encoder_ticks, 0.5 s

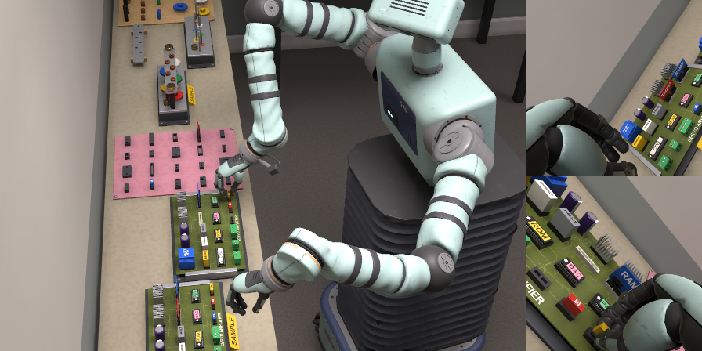R joints 123 35 -128 113 -147 65 -66, 519 -82 842, 5 -2 -100, 99 -15 5, 0, tips 13 34 105, 20 47 105, 6 46 105. L joints 63 65 -13 71 109 -102 14, 617 417 1024, 0 0 -100, -90 44 0, 10, tips 13 -28 105, 18 -51 105, 4 -51 106. Torso joints 193. Base. Camera 868 1273 2160, -23 -71 -67, -95 31 0
3449,2445,590,3329,381,2785,1295,0,13,34,105,20,47,105,6,46,105,2759,2793,1905,2852,3285,891,2207,10,13,-28,105,18,-51,105,4,-51,106,193,0,0,2048

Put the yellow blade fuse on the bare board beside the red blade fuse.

3421,2467,592,3334,328,2768,1331,0,15,52,97,19,39,102,4,36,100,2764,2790,1902,2848,3283,890,2206,10,13,-28,105,18,-51,106,4,-51,106,193,0,0,2048
